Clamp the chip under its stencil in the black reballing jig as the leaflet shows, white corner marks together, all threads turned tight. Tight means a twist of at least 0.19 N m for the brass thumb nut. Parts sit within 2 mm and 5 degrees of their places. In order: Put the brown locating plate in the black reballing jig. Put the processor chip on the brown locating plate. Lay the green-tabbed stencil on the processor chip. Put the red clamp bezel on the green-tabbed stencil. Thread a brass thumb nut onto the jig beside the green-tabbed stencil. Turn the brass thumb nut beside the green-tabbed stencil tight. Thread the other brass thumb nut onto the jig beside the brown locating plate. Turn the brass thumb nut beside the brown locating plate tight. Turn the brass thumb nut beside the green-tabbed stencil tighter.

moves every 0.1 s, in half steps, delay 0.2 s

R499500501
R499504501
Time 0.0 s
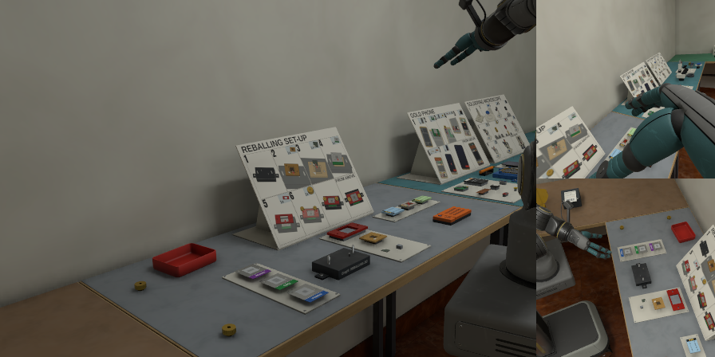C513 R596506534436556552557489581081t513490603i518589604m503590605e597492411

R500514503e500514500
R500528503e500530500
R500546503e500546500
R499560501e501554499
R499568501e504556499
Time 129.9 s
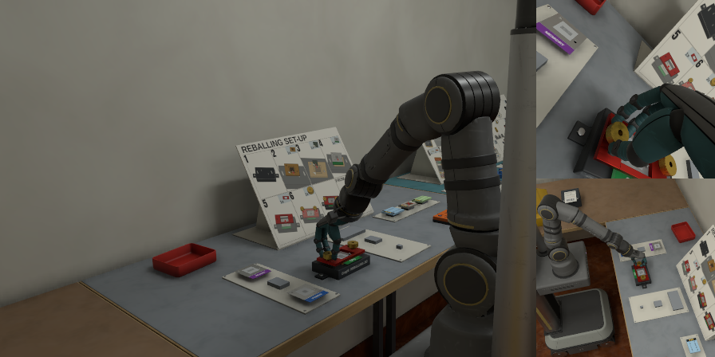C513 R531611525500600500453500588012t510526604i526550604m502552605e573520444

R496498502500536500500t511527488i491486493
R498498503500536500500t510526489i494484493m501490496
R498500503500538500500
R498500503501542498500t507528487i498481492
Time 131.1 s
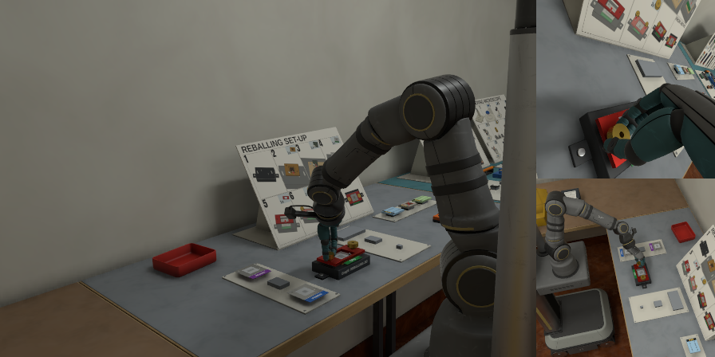C513 R530611525500600500530501595016t516525604i515554605m503552605e564522444

R502498501500580500500
R503500499500558500500
R500500500500534500500t507535482
hold
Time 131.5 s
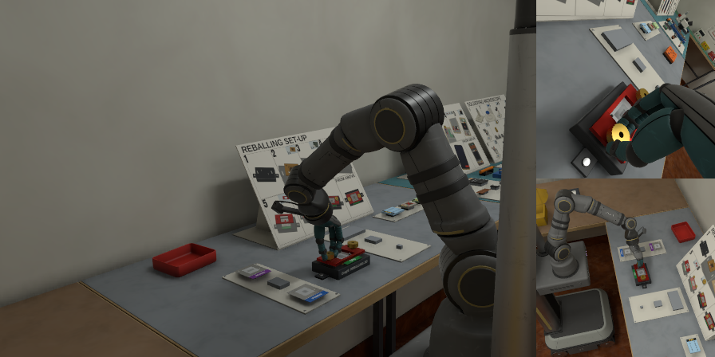C513 R530611525500600500569500573017t511524604i515554605m504553605e553525446

Rm500486494
hold
Rt511535483
Rt506519494i501488496m500493497
Rt499500500i500499500m500499500
Rt500499500i500501500m500501500
Rt500499500i499502500m500501500
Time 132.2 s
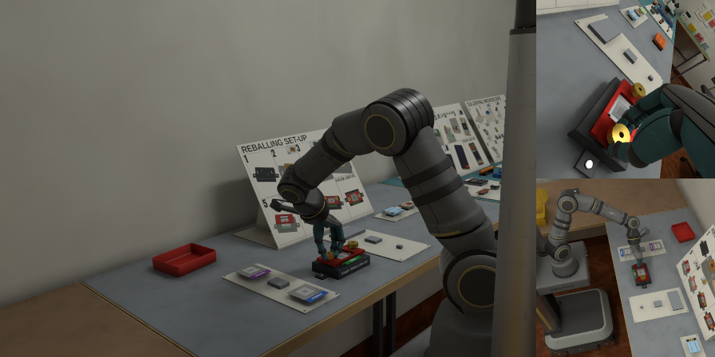C513 R530611525500600500575500566019t509523604i516554605m504554606e550527447

Rt501499500i499502500m500502500
Rt500498500i499502500m500502500
Rt502493500i500507500m500506500
Rt503495500i501505500m500505499
Rt503497500i502502500
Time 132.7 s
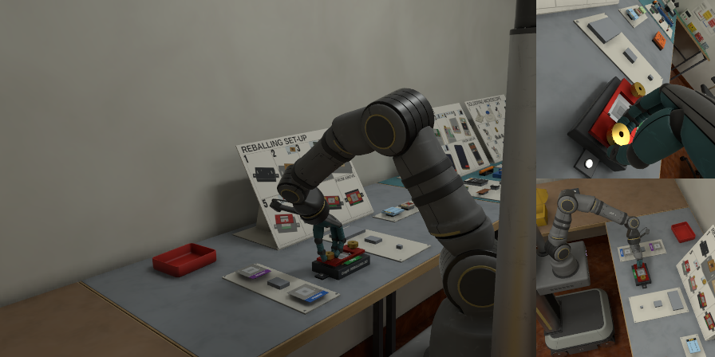C513 R530611525500600500575500566023t509521604i515557605m504557606e550527447

Rt502500500m499501499
Ri502499500m499500500
hold
hold
Rt501506500i500495500m500495500
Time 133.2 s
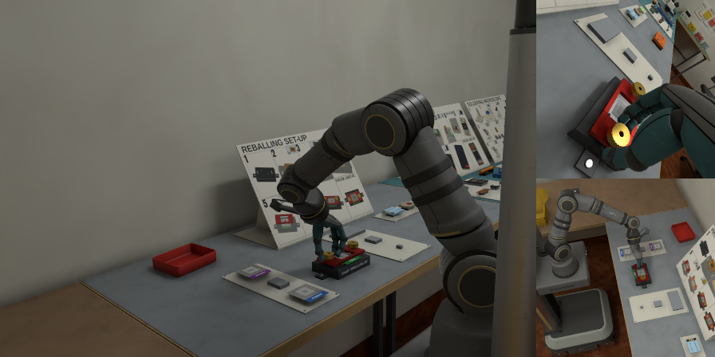C513 R530611525500600500575500566032t512517604i517561605m503561605e550527447

R501498503t500510500m500490500
Rt500505500i500495500m500495500
Rt500504500i500495500m500495500
Rt500499500i500495500m500500499
R502500501t501514496i500492498m500495498
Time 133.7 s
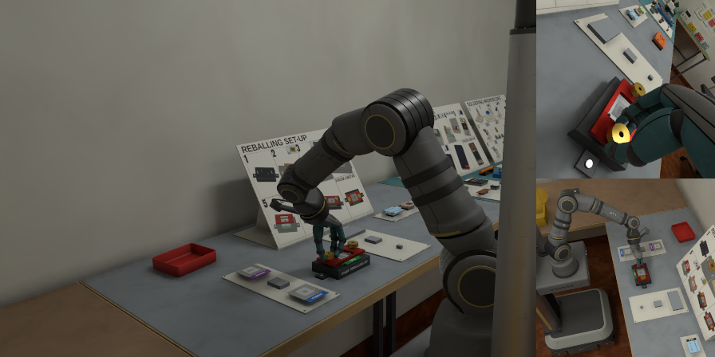C513 R530611525500600500575500566021t512522605i518557605m503555606e550527447

Rt503529488i499484493m501490496
Rt504533485i499482492m501489496
Rt503525490i499486494m501492497
hold
R501500503500508500500t502527489i499484494m500491497
R501500503500524500500t502529487i499482493m500491496
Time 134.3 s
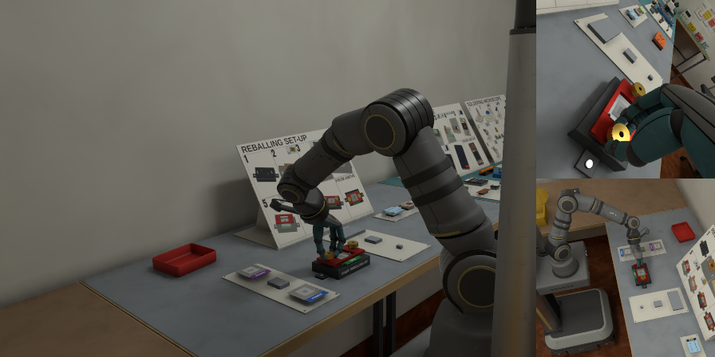C513 R530611525500600500575500566017t514524604i518554605m504553605e550527447

R501500503500540500500t503531486m500490496
R503500502500550500500t503529487
R503498502500554500500i498484493
R503498502500554500500t505527488i498485494m501491496
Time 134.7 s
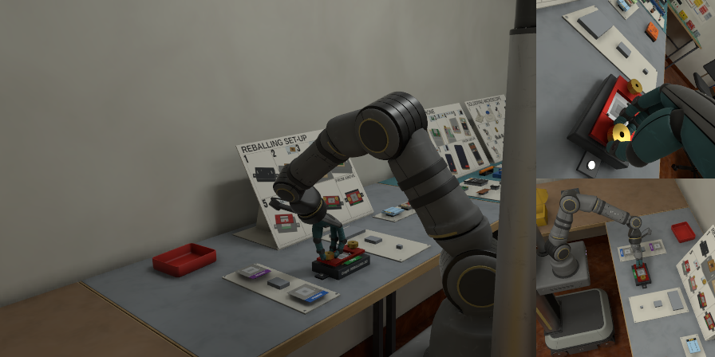C513 R530611525500600500583500555016t512525604i519553605m503553605e548528448

R504498501500554500500t507526490i498486495
R503498499500554500500t508525490i498487495m501491496
R503498499500546500500t509524491i497488496
R503500499498532499500t511523491i497489496
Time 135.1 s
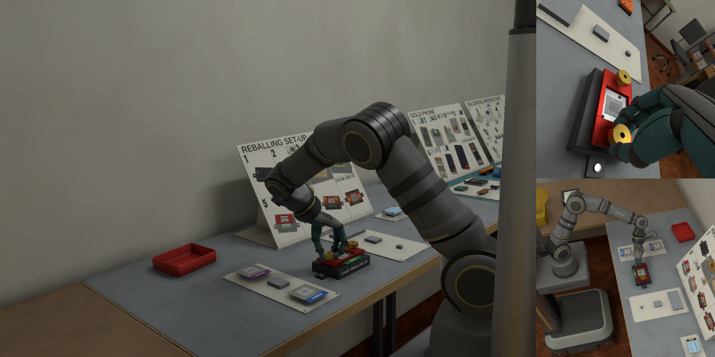C513 R530611525500600500596500529016t508525604i520552605m504554605e543532452

Rt512522492m500491496
Rt513522492i498489496
hold
Rt513522492m500491497
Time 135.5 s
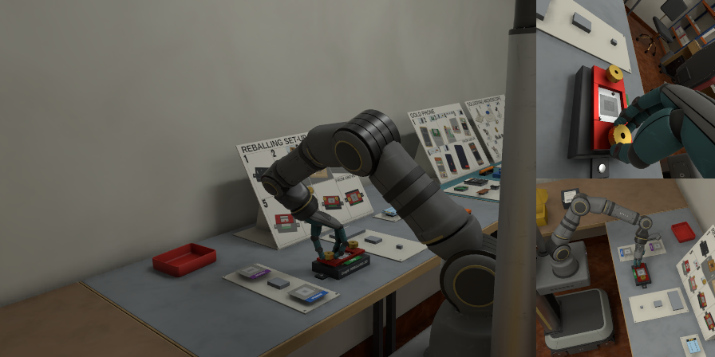C513 R530611525501600500599499513017t507525604i519552605m504555605e540536455

Rt509517495i499492497m500493498
Rt503506499i499497499m500498499
Rt499500500i500501500m500501500
Rt499499500
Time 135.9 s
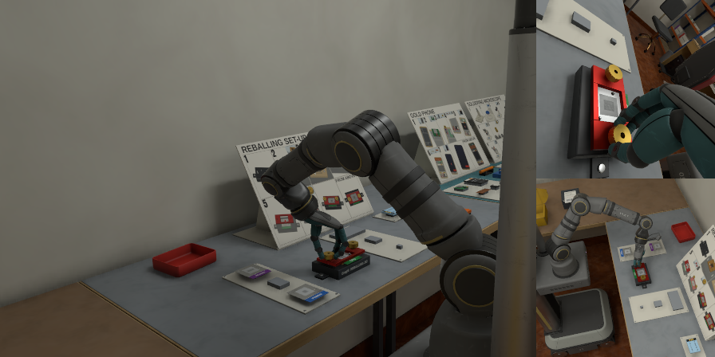C513 R530611525501600500599499513017t509524604i519553605m503555605e539536455

Rt500499500i500502500m500502500
Rt500498500i500502500m500503500
Rt501494499i500506500m500506500
Rt503494500i499506500m500504500
Rt504497500i499504500
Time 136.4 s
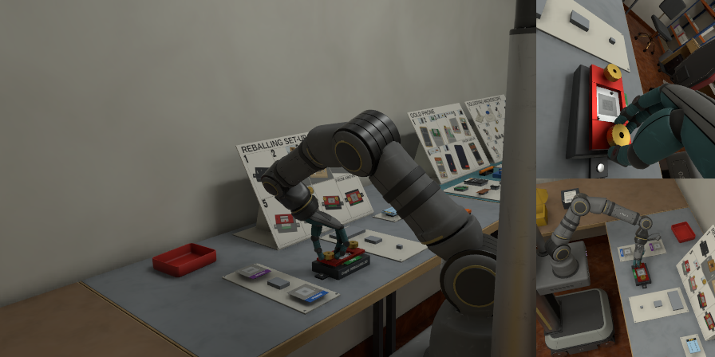C513 R530611525501600500599499512023t508521604i519556605m503557605e539536455

hold
Rt502501500
hold
hold
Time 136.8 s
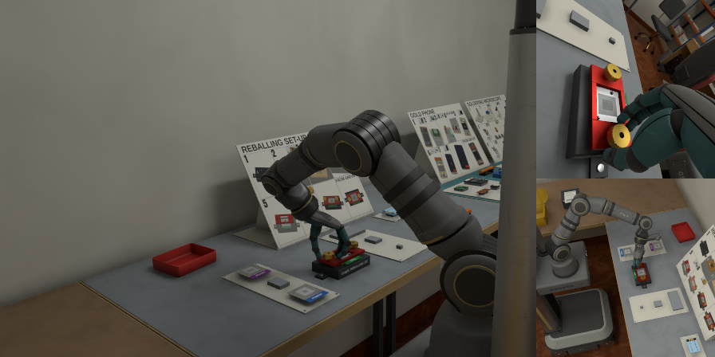C513 R530611525501600500599499512031t512517604i518561605m503561605e539536455

Rt501505500i500495500m500495500
Rt501510500i500490500
Rm500495500
Rt500499500i500496500m500495500
Rt500500499i500499500m500497500
Rt501515496i499490497m500496499
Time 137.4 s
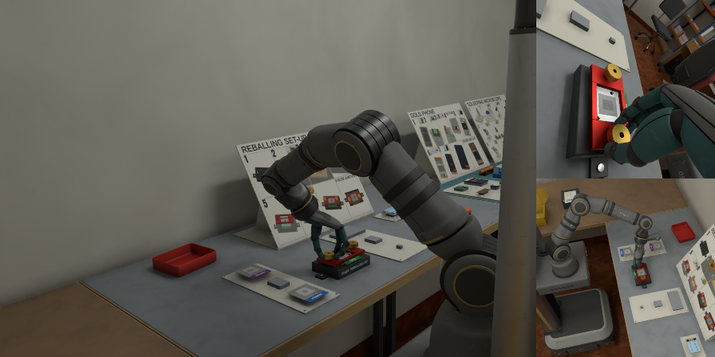C513 R530611525501600500599499512021t513522605i518555606m503555605e539536455

Rt503529489i499482493m500493496
Rt503529489i499482493
R502498501500508500500i499481492m501492496
R502498501500524500500t503530487i498479491m501491496
R503498499500540500500t503532485i497478490m501490496
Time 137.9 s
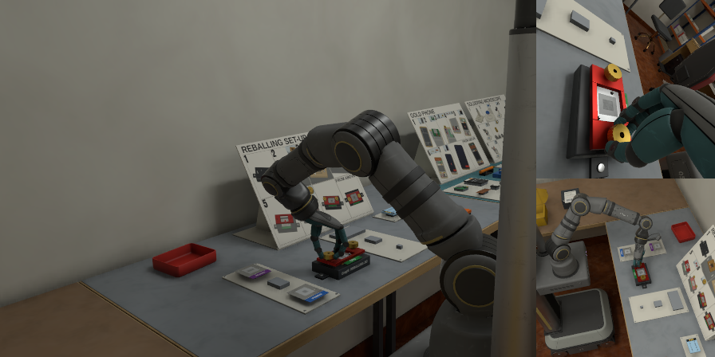C513 R530611525501600500599499512017t513524604i519553605m503554605e539536455

R503498499500550500500t504533484m501489496
R503498499500554500500t505531486i495483493
R502498497500554500500t506528488i495484493m501489496
R502498497500554500500t508526489i495487494m500490495
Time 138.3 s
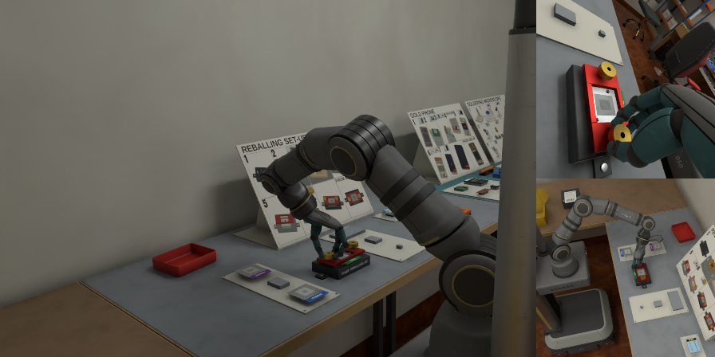C513 R530611525500600500600500492015t510525604i521550604m504555605e537540459

R502498497499554502500t509523491i495489495m500491496
R501500496499546502500t510521493i498489496m500492497
R501500496499532502500t510520493
Rt511520493i498489496m500493497
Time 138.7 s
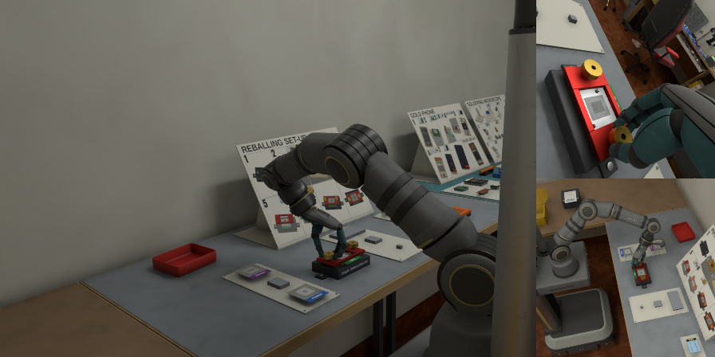C513 R531611526501600500595500468016t508524604i518551605m504555605e536543463

Rt509520493
Rt504521493i499489496m500491497
Rt498520492i499487495m500490496
Rt497515494i499490496m500492497
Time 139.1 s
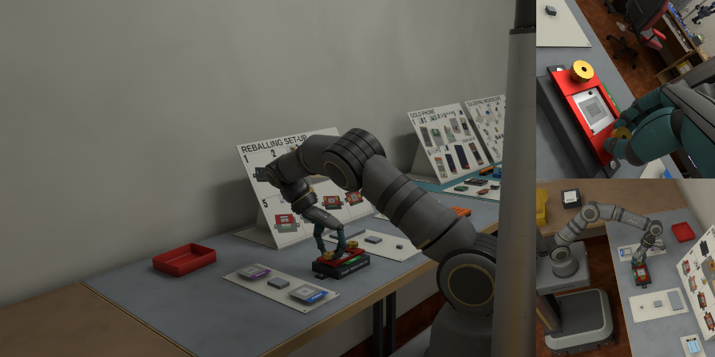C513 R531611526500600500589500455012t519528603i517549605m504554605e536545465

R496498499t497500500i500498499m500498499
R497498505t497490503i500503500m500502500
R497498508t497487504i500504500m500504500
R497500505t497486504i500504501m500504500
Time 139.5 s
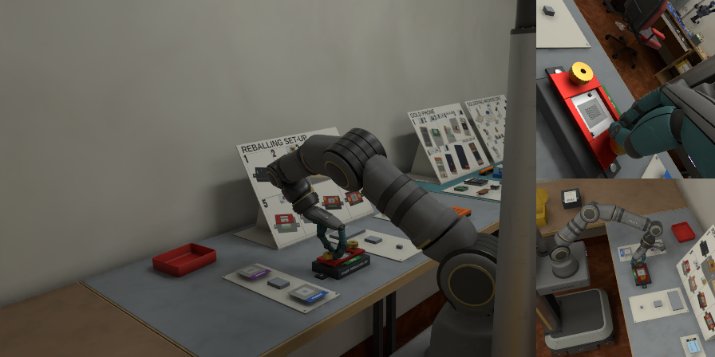C513 R532611526500600500589500455000t522540599i517547604m503552604e536545465

R495500497t498490502i500504500m500503500
R494500488t498491501i500508500m501505500
Rt496491502i500510501m500506501
R497500491t495492501i500510501m500504500
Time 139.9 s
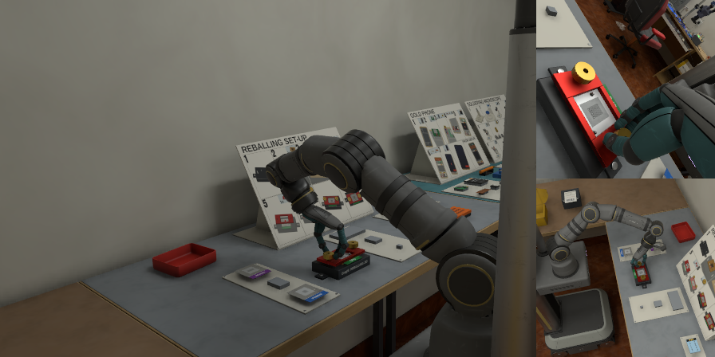C513 R531611526500600500589500455015t520527603i517552604m503557605e536545466

Rt495495501i500505501m500501500
Rt497497500i500501500
Rt498498500
hold
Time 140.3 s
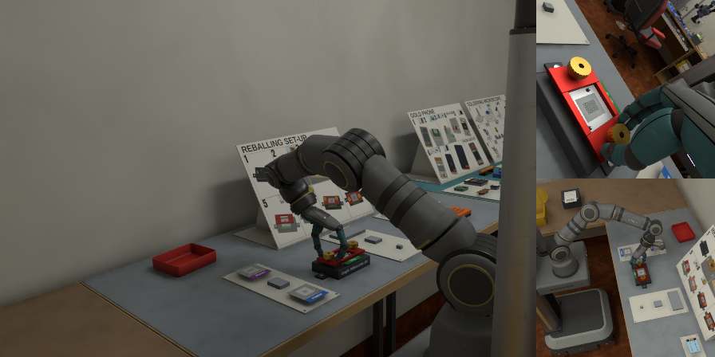C513 R530611525500600500589500455032t515519604i517563605m503562605e536545465

R500496500500492500500t499498500i500501500m500501500
R499492502500476500500
R499484502500454500500
R499478502500430500500
R500472500500412500500
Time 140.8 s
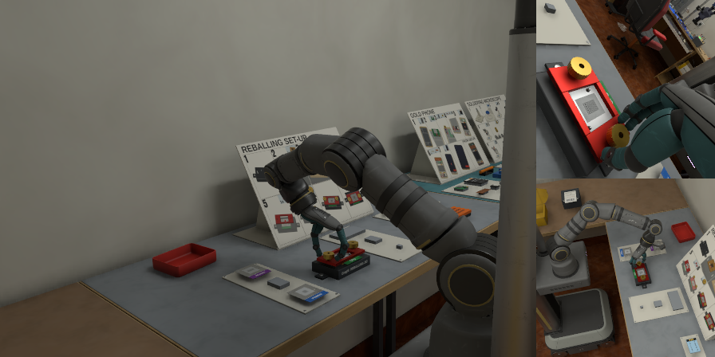C513 R530610525500600500591500458034t513516604i517563605m504563605e536544464

R500468500500402500500
R505472506501396498500
R518482517501388498500
R526492525501380498500
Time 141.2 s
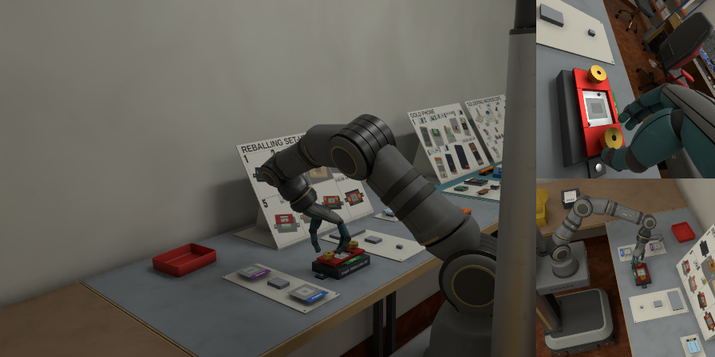C513 R530606525500600500600500506035t513516604i517563605m504563605e541534454

R531496529500372500500
R530498530500368500500
R531500529500366500500
R528500526500372500500
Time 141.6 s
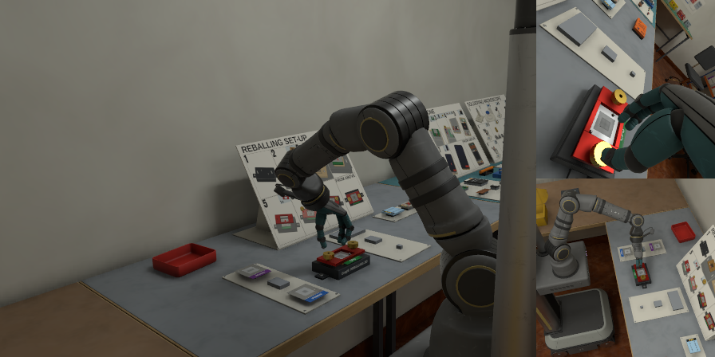C513 R534604528500600500581500558035t513516604i517563605m504563605e551527449

R526500523502384501500
R522500520501396503500
R522498520501408503500
R521498519502420501500
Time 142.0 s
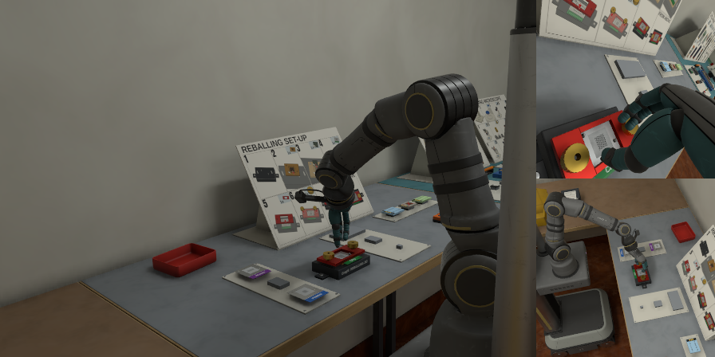C513 R538605532501600499524501597035t513516604i517563605m504563605e567521445

R518496520503430499500
R518496517503434499500
R518498517501430498500
R518500520500422500500
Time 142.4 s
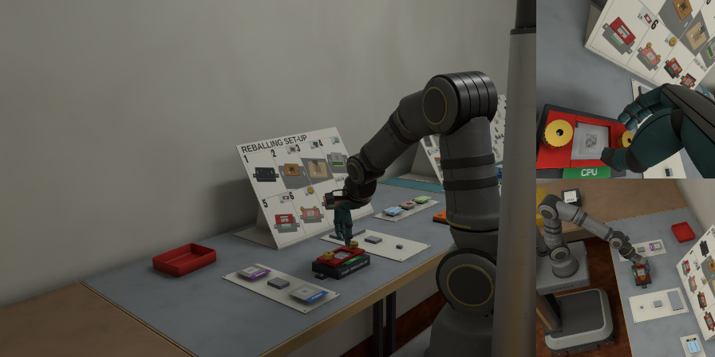C513 R541605535500600499477501597035t513516604i517563605m504563605e573520445

R517500521502412501500
R516504523502400504500
R512512521502386504500
R511524515502376504500
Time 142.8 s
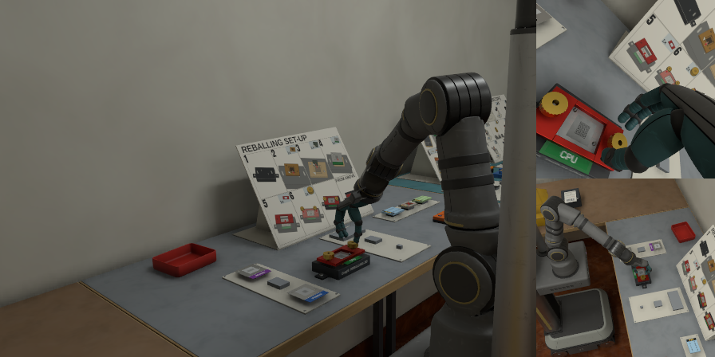C513 R544605537501600499441502581035t513516604i517563605m504563605e572521450

R508534510501372503500
R504532505501394503500
R502522501499432502500
hold
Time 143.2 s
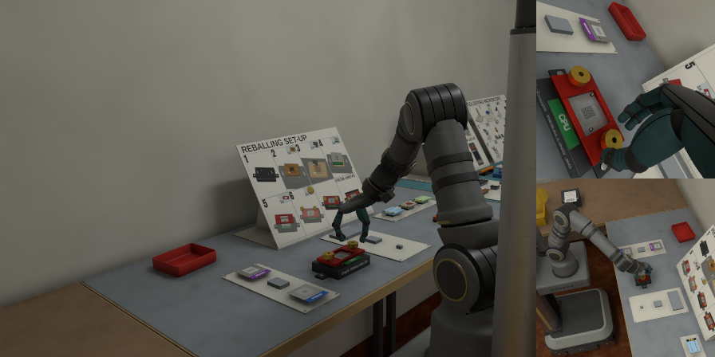C513 R546608540501600500405500530035t513516604i517563605m504563605e569527464

R501504498500490500500
hold
hold
R499500502t500502500i500498500m500498500
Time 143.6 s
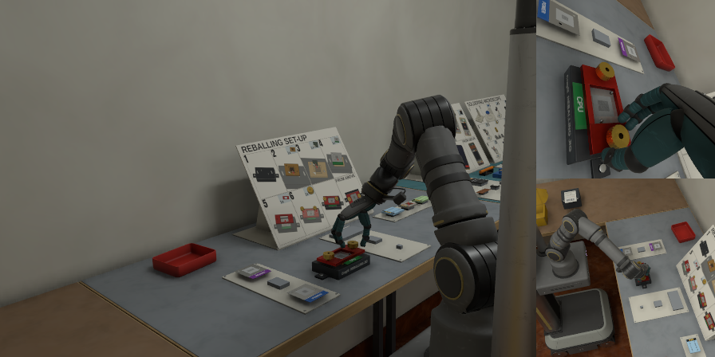C513 R546610540500600500400500501035t513516604i517563605m504563605e568532472

R499500504t500508500i500492500m500492500
Rt500511500i500488500m500489500
R501500503500504500500t500511500i500488500m500489500
R500500500500526500500t500501500i500499500m500501500
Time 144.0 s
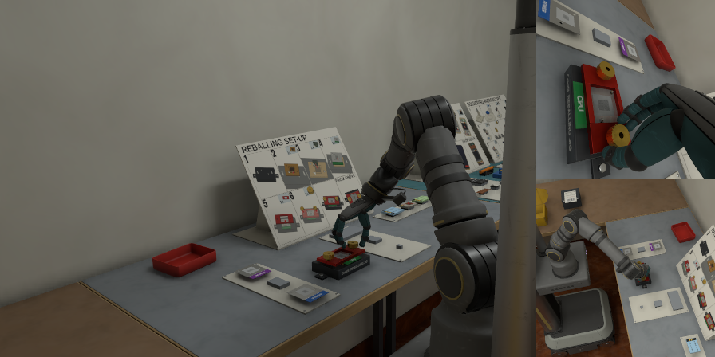C513 R546611540500600500400500501023t513521604i517556605m504556605e568532472

R500500500500550500500t501515495i500491496m500499498
R500500500500572500500t503529487i499482492m500494496
R498500499500582500500t505535482i499477489m500490495
R497498501500586500500
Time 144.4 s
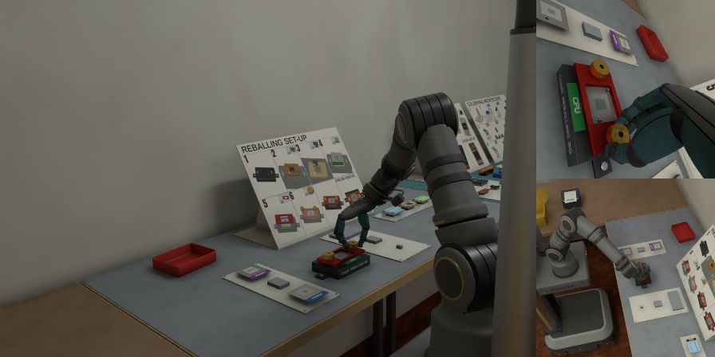C513 R546611540500600500401500516019t512523604i518555605m504555604e568530470

R497498501500586500500t508535482i499475489m501488496
R497498501500586500500t510534482
R497498501500584500500t512534482
R499498502500580500500
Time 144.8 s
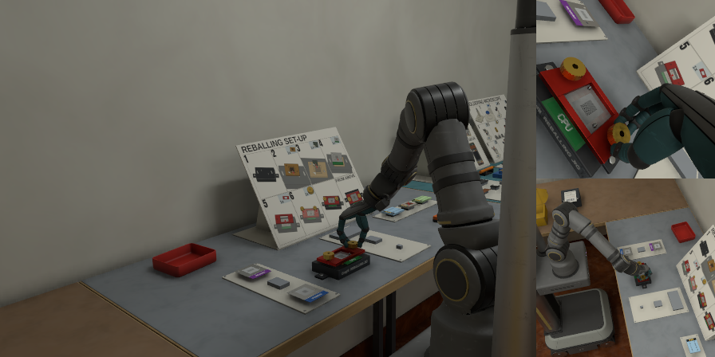C513 R546611540500600500418500558015t507525603i518553605m503553604e569525461

R499498502500574500500
R499500502501570498500
R499500502501566498500
R497500501502564501500t511535481i500474488
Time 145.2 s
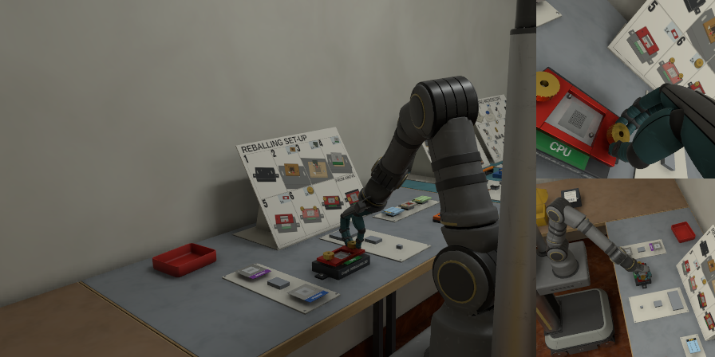C513 R547611540500600499454501589016t509525604i517554605m504553604e569522453

R497500501502562501500e440506474
R499500502500564500500
R499500502501568498500
R499500502499574497500
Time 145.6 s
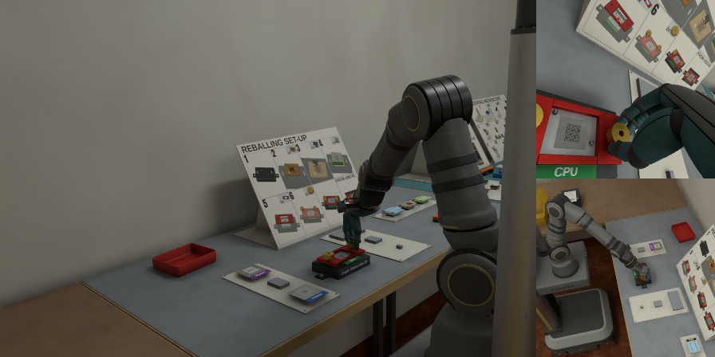C513 R547611540499600500483500599016t510525604i518554605m504552604e565522450

R499498502501580498500
R498498503501584498500t512535481m500490495
R499498502501586498500
R499498502501588498500
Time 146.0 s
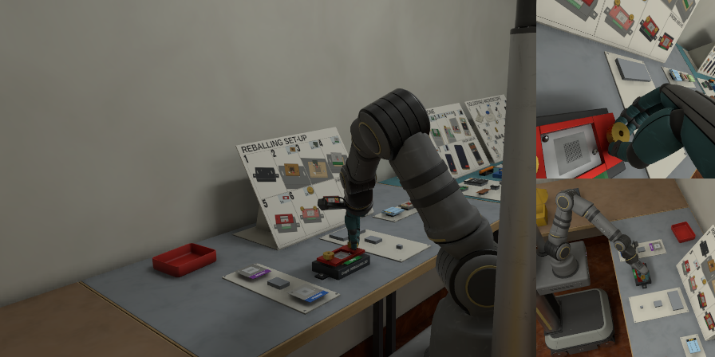C513 R547611540499600500522501597016t510525604i518554605m504552604e548527445

R499498502501584498500
R499498502501562498500
hold
hold
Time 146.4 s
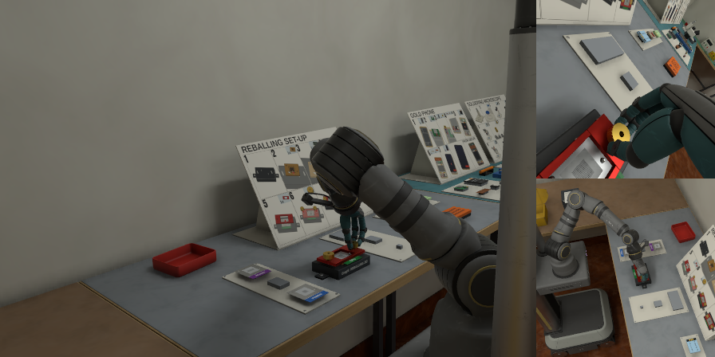C513 R546611541499600501563500578016t513525604i518553605m503553604e530541442

R503500499498506499500
hold
hold
hold
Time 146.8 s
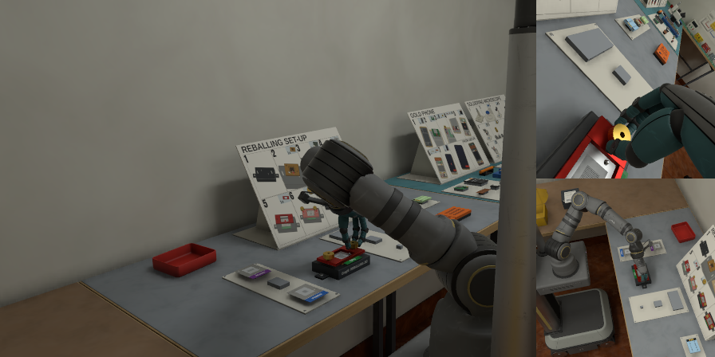C513 R546611541500600501571500571016t513525604i518553605m503554604e526545443

Rt506520493i499487495m500494498
Rt501500500i500499500m500499500
Rt500499500i500501500m500501500
Rt500499500i500502500m500502500
Rt500499500i500502500m500502500
Rt500498500i500502500m500503500
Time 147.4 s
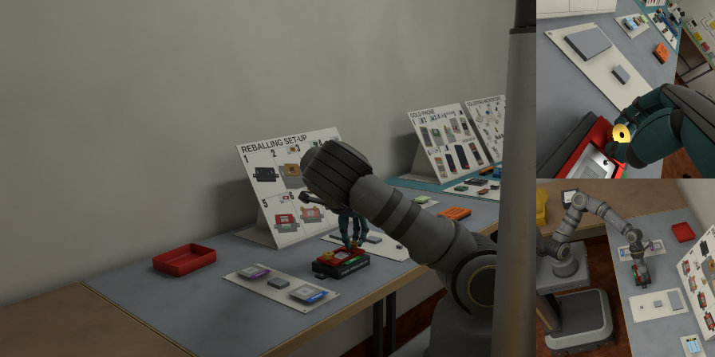C513 R546611541500600500571500570020t512522604i518555605m503555605e526546444

Rt500493500i499506500m500506500
Rt500494500m501504500
Rt500497500i500503500
hold
hold
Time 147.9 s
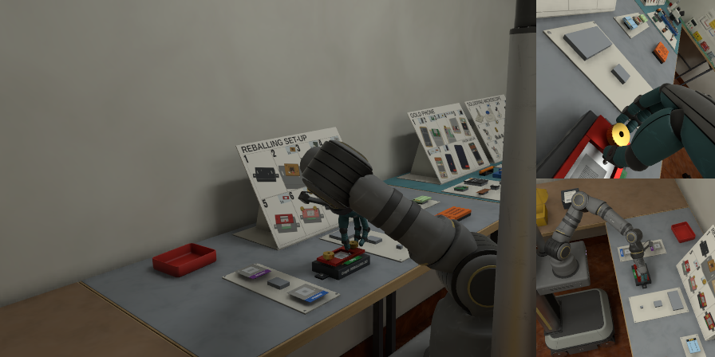C513 R546611540500600500571500570031t512517604i518561605m503560605e526546444

hold
Rt500506500i500494500m500495500
Rt500511500m500491500
R501498503i500494500m500496500
Rt500504500i500494500m500496500
Rt501506498i499494498m500498499
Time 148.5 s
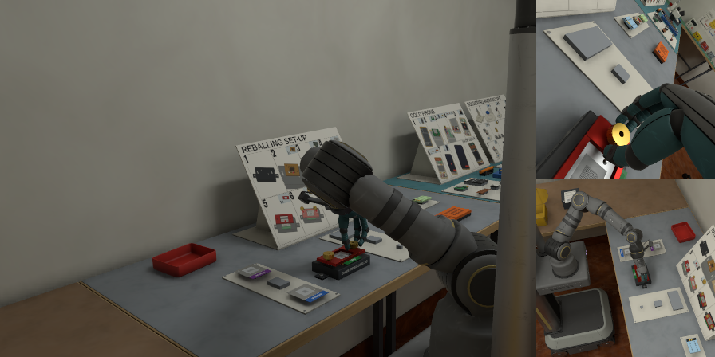C513 R546611540500600500571500570023t512522604i518557606m504556605e526546444

R502500501t503521492i499486495m500493497
Rt504531486i499481492m500490496
Rt503525490i499485494m500493497
Rt504528488i498482493m501491497
Rt505531486i498480492m501489496
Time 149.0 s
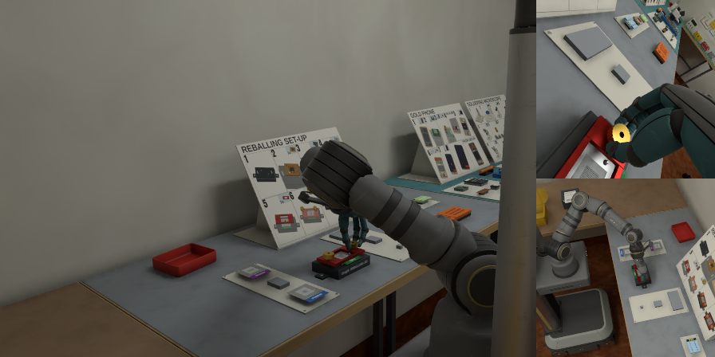C513 R546611540500600500571500570017t512525604i519554605m503554605e526546444

R502498501500508500500t505533484i499478491
R502498501500524500500
R502500501500540500500t504529487i498482493m500490496
R503500502500550500500t505527489i498483493m500491496
R504500501500554500500t506526489i499484494
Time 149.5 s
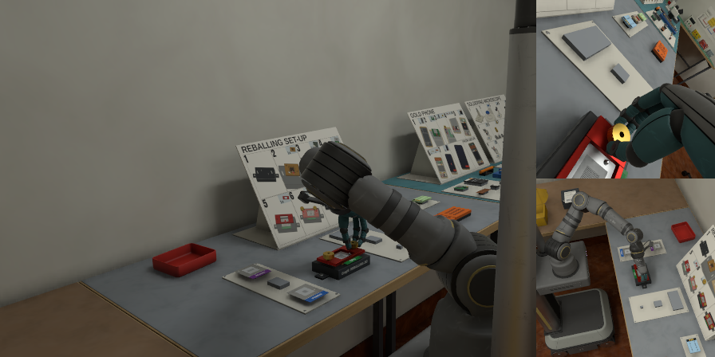C513 R546611541500600500573500568016t511525604i518554605m503553605e526547444

R503498499500556500500t507524491i499485495m501491497
R502498501500556500500t508523492i500486495m501493497
R502498501500556500500t508521493i499487496m501494498
R502500501500546500500t510520493i499488495
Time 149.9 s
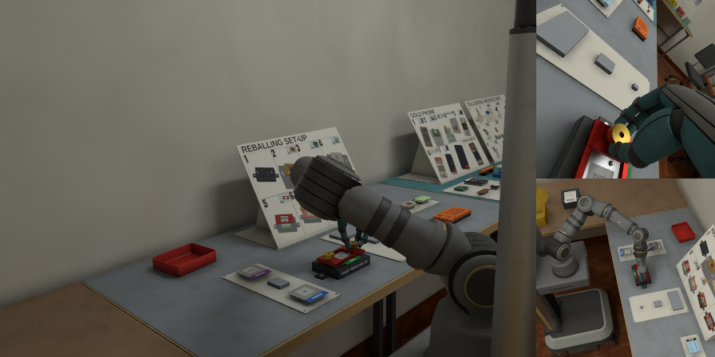C513 R546611541500600500591499542016t508525604i518554605m503553605e522554450

R502500501500530500500t511519494i498489496m500494498
hold
Rt508521493m500493497
Rt508523492i498488496
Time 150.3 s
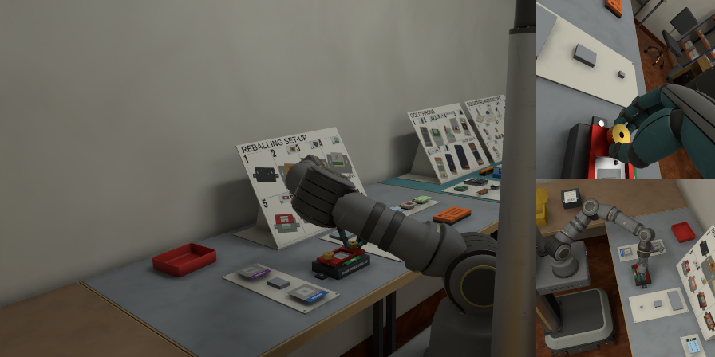C513 R546611541501600501598499521017t510524604i519553605m503554605e522557454

Rt508524491i498487496m501492497
Rt506518494i499490497m501494498
Rt502506499i500496499m500498499
Rt500499500i501500500m499500500
Rt500499500i500501500m499501500
Rt500499500i500502500m500502500
Rt500498500i500503500m500503500
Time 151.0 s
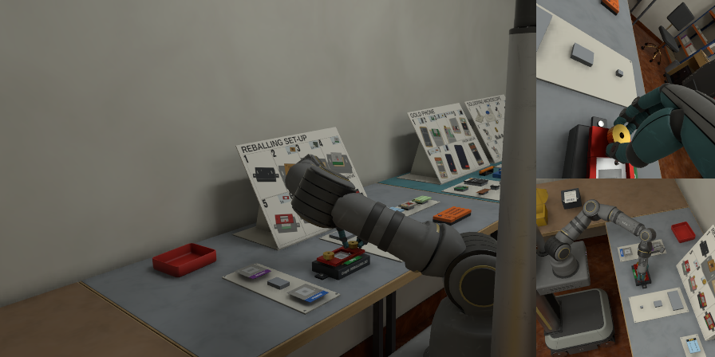C513 R547611541501600500598499519020t510522605i519554605m503554605e522558455

Rt501495500i500506500m500506500
Rt502495500i499506500m500505500
Rt502497500i499504500m501504500
Ri499501500
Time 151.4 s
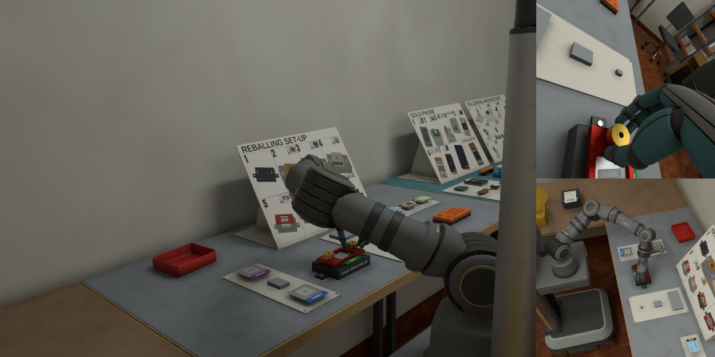C513 R547611541501600500598499519028t511519605i519559605m503559605e522558455

Rt501501500
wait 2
Rt500506500i500494500m500495500
hold
Rt500505500i500494500m500495500
Rt500500499i500494500m500495500
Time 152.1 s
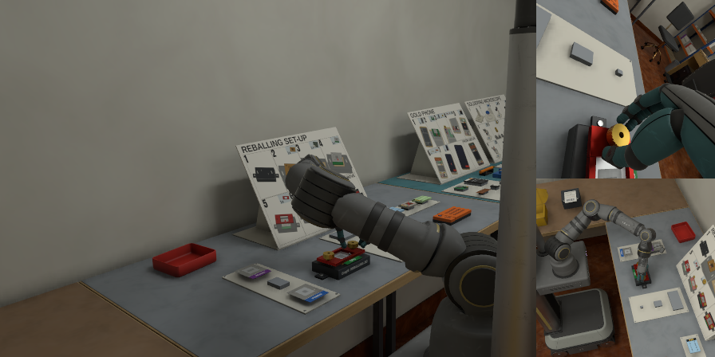C513 R547611541501600500598499519029t513519605i518560606m504560605e522558455

Ri500499500m500495500
Rt501509498i500494498m500498499
Rt502524492i499485494m500495497
Rt504536484i499477490m500490495
